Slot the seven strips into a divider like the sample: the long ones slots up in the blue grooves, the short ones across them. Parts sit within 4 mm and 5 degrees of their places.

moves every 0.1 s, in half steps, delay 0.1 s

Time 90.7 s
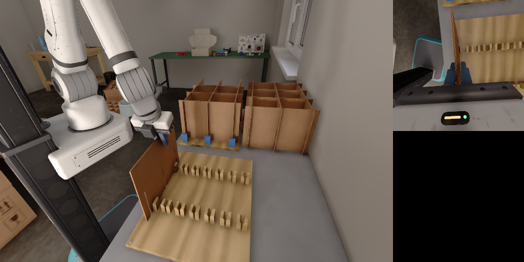C531 R469586376508594533596501473006e428450384

hold
R500490500
R500476500
R500454500
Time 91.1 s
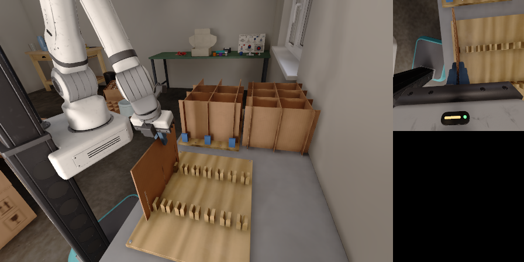C531 R469585375508594534596501473003e427449385

R500428503
R500408503
R499396501
R500392500
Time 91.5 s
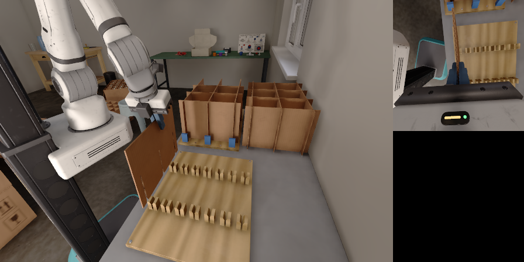C531 R469568376508594533596501473003e416444393

R501392504
R504392513
R505394523
R510400537
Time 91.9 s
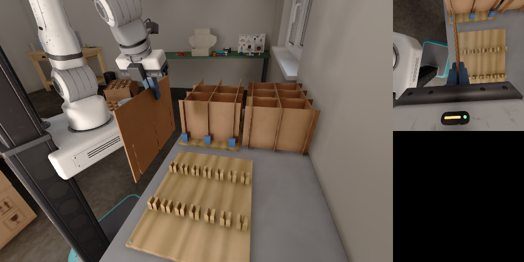C531 R469544377508594533596501473003e402441404

R515410554
R522434573501502499500
R531466589501506499500
R541490599503514500500
